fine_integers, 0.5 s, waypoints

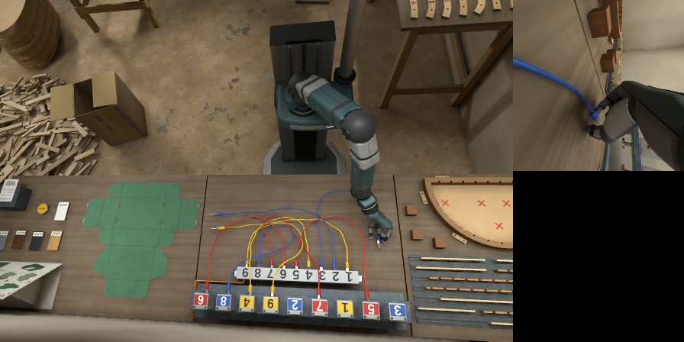R 567 282 11, 64 -17 -75, 34 94 8, 12, tips 11 29 123, 15 69 125, 6 43 72. Base. Camera 811 -19 1388, -37 -14 -92, -2 99 -14
56749,28231,1112,4570,23788,-680,1222,1106,2874,12298,1529,6861,12484,612,4332,7191,0,0,0

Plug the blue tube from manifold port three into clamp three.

56566,28199,735,4590,23843,-738,0,1602,4688,11953,1768,5015,12046,630,4339,6690,-1,0,-2
